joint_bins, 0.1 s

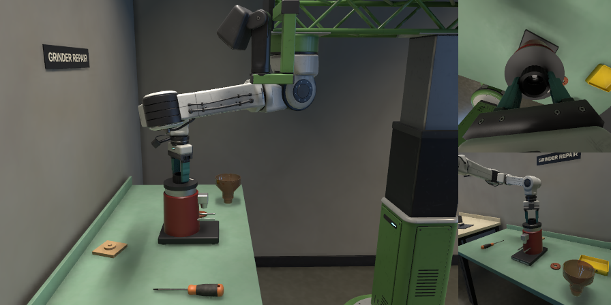R joints -23 84 102 108 -81 -81 59, 678 -212 237, 0 0 -100, 58 -82 0, 53. Torso joints 505. Base. Camera 541 1062 640, -3 -97 -24, -100 3 0

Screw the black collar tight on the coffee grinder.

128 129 129 128 127 129 167 118 128 128 128 128
